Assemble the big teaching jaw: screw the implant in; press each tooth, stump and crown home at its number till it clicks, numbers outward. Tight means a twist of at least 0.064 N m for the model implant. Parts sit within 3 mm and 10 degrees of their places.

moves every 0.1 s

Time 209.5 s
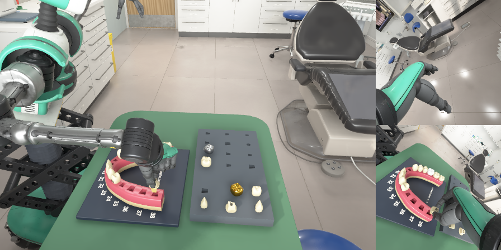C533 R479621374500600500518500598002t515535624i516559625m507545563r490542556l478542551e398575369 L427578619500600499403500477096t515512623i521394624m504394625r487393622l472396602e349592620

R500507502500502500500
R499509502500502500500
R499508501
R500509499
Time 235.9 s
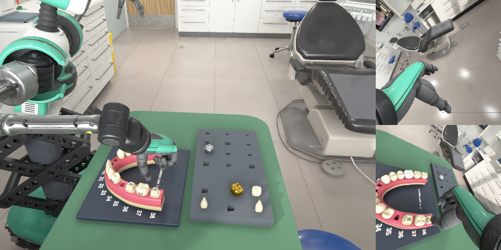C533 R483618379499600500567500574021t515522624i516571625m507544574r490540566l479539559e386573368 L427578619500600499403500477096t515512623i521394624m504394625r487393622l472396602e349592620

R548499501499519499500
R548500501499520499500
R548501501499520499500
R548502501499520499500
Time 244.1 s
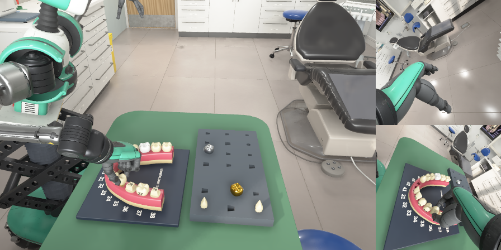C533 R458626382500600500554500584008t515530624i515562625m507545563r490543556l478542551e365575372 L427578619500600499403500477096t515512623i521394624m504394625r487393622l472396602e349593620

R499509500
R500509500
R500511500t501520494
R500513500
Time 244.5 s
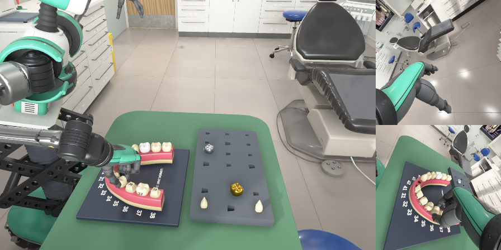C533 R457628382501600500554500584008t515530624i515562625m507545563r490543556l478542551e365575372 L427578619500600499403500477096t515512623i521394624m504394625r487393622l472396602e349593620

R500513500
R500512500
R500508500
R500504500
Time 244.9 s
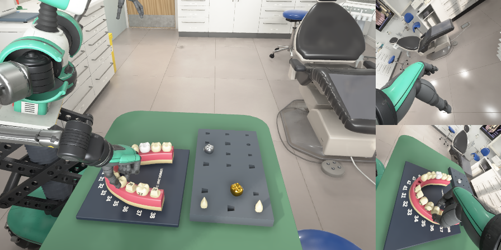C533 R457628382501600500554500584008t514530624i515561625m507545563r490543556l478542551e365575372 L427578619500600499403500477096t515512623i521394624m504394625r487393622l472396602e349593620

R500500500
R500497500
R500496500
hold
hold
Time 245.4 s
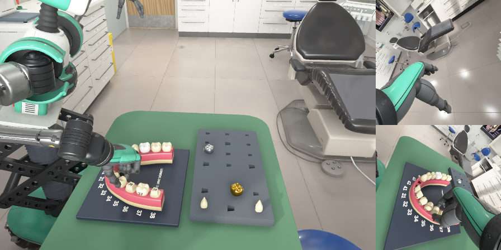C533 R457628382500600500554500584008t515530624i515561625m507545563r490543556l478542551e365575372 L427578619500600499403500477096t515512623i521394624m504394625r487393622l472396602e349593620

hold
Rt502516495i503485495
Rt501505499i501495499
Rt500499500i500501500
hold
Rt500499500i500502500
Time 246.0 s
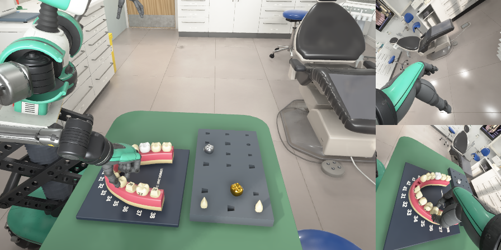C533 R458627382500600500554500584011t515528625i515563626m507545563r490543556l478542551e365575372 L427578619500600499403500477096t515512623i521394624m504394625r487393622l472396602e349592620

Rt500498500i500502500
Rt500495500i500506500m500500502r500499501l500499501
Rt500490500i499510500m500499505r500499502l500500503
Ri499510500m499499506r500498506l500499504
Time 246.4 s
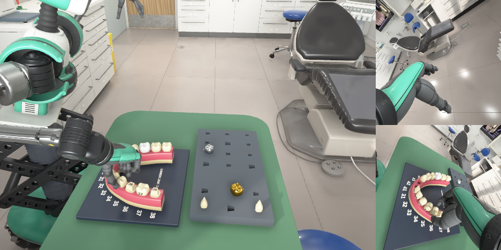C533 R458627382500600500554500584022t515521625i515572626m507544566r490542558l478541553e365575372 L427578619500600499403500477096t515512623i521394624m504394625r487393622l472396602e349593620

Ri500506500m499500506r500499504l501497504
Rm500500506r500497504l501498504
Rm500499505r500498503l501499504
Rr500499503
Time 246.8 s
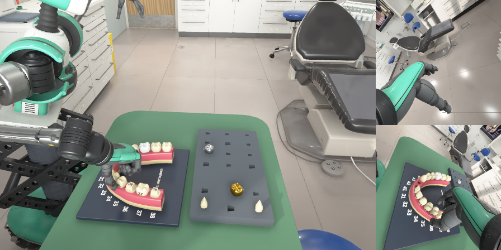C533 R458627382500600500554500584027t515517625i515575626m506544573r490539563l479539558e365575372 L427578619500600499403500477096t515512623i521394624m504394625r487393622l472396602e349593620

hold
R500498500t500501500r500500502e500504499
R500492500r500501501
R502485500r500501501
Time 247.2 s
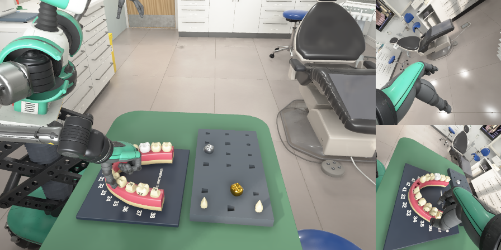C533 R458625382500600500554500584026t515518625i515575626m506543574r490540565l479539559e365576372 L427578619500600499403500477096t515512623i521394624m504394625r487393622l472396602e349592620

R511481500500503501500r500501501
R524479500500507501500
R541485500500510500500
R552493500500512500500
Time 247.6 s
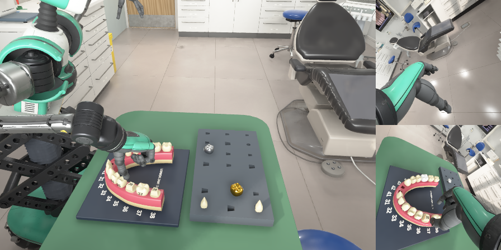C533 R469618382500600500562500578026t515518625i515575626m506543574r490540566l479539559e372574370 L427578619500600499403500477096t515512623i521394624m504394625r487393622l472396602e349592620

R558499501500514500500
R559500501499514499500
R559501500499514499500
R559502500499514499500
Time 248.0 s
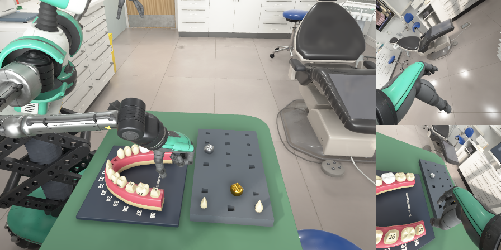C533 R493619382499600501576500565026t515518625i515575626m506543574r490540566l479539559e391575368 L427578619500600499403500477096t515512623i521394624m504394625r487393622l472396602e349592620

R559504500499515499500
R559506501499515499500
R558508501499514499500
R556511501499514499500
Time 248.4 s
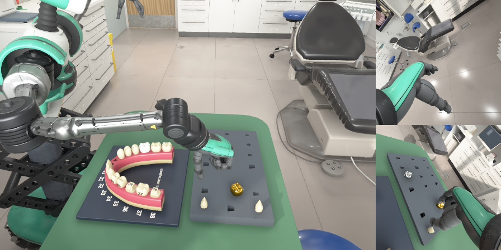C533 R517621382499600501588500548026t515518625i515575626m506543574r490540566l479539559e412579372 L427578619500600499403500477096t515512623i521394624m504394625r487393622l472396602e349592620

R549514500499513499500
R540516500499511499500
R527515499499508499500
R515514499499505499500
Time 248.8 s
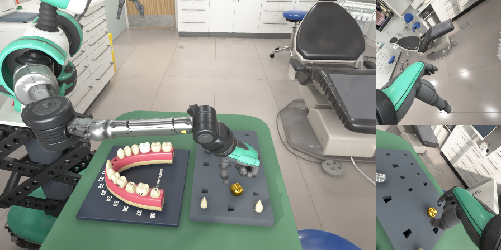C533 R531628382499600501593501536026t515518625i515575626m506543574r490540566l479539559e426583379 L428578619500600499403500477096t515512623i521394624m504394625r487393622l472396602e349592620

R505508499
R501503500499501499500
hold
hold
